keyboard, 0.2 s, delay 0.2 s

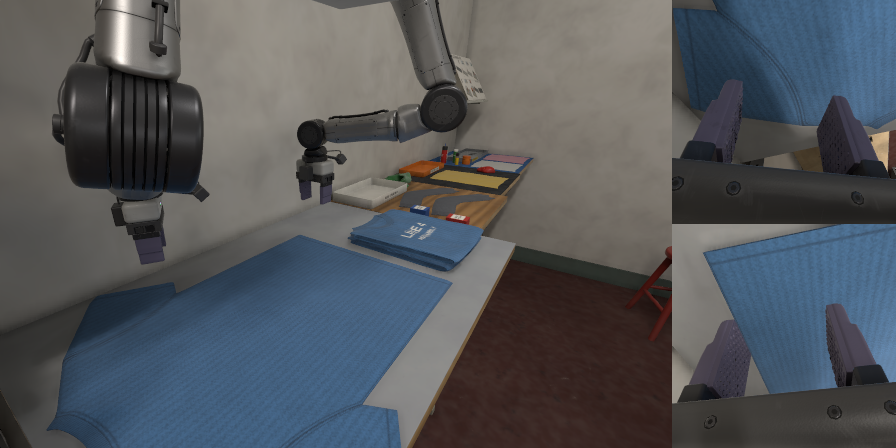R -57 276 911, 0 100 0, 81 0 -59, 60. L -347 277 575, 0 100 0, 39 0 -92, 59. Base. Camera 1232, 0 37 93, 100 0 0

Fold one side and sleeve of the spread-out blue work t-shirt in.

R> a15 f18 w12 x15 L> a27 f19 w19 x13
